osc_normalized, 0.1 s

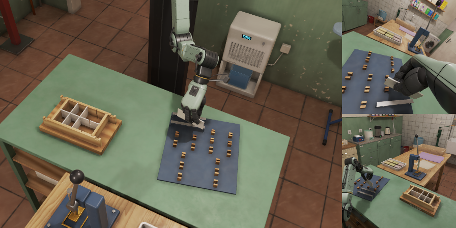R 631 112 132, 9 13 -99, 82 -57 0, 0, tips 19 46 149, 31 64 151, 8 65 150, -13 51 67. Base. Camera 1602 -65 1333, -64 4 -77, -2 100 7

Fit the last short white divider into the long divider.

[0.009, -0.145, 0.019, 0.001, -0.003, -0.108, 1.00, 0.000, 0.000, 0.000, 0.000, 0.000, 0.000, 0.000, 0.000, 0.000, 0.000, 0.000, 0.000, 0.000, 0.000, 0.000]
